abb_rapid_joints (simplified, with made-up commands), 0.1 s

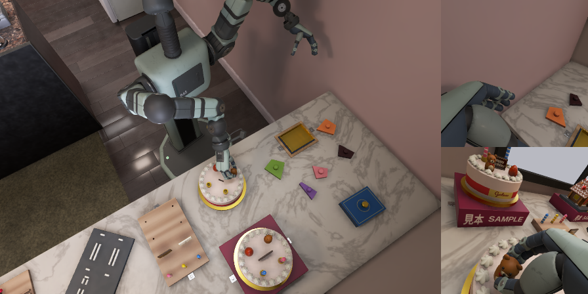R joints 130 3 56 116 76 9 81, 502 -85 126, 37 23 -90, 55 -83 1, 19, tips 12 22 104, 20 53 105, 5 54 105, -8 37 46. L joints 160 6 -92 133 -73 -7 24, 336 449 265, 59 -48 -65, -52 -84 15, 81, tips 13 10 103, 18 -89 104, 3 -89 105, -11 -90 102. Torso joints 677. Base. Camera 799 -333 1133, -37 25 -90, 64 77 -5
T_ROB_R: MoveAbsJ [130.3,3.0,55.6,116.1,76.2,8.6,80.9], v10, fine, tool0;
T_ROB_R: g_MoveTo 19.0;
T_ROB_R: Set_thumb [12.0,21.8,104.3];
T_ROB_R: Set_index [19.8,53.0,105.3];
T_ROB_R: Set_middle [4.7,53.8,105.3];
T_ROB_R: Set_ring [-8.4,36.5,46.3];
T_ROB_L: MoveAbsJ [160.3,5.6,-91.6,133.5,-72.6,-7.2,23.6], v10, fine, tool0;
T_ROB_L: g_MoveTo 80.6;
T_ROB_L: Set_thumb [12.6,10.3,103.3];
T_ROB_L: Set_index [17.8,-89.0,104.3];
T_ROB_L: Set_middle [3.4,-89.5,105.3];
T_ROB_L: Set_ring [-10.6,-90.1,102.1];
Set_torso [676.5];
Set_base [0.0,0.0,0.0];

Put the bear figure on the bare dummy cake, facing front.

T_ROB_R: MoveAbsJ [131.3,1.7,53.5,116.3,73.6,8.2,81.5], v100, fine, tool0;
T_ROB_R: g_MoveTo 4.1;
T_ROB_R: Set_thumb [13.2,44.1,97.1];
T_ROB_R: Set_index [18.1,41.9,101.4];
T_ROB_R: Set_middle [4.9,42.3,100.1];
T_ROB_R: Set_ring [-8.3,36.6,46.3];
T_ROB_L: MoveAbsJ [160.3,5.5,-91.6,133.3,-72.6,-7.4,23.8], v10, fine, tool0;
Set_torso [675.3];
Set_base [-0.1,-0.1,0.0];
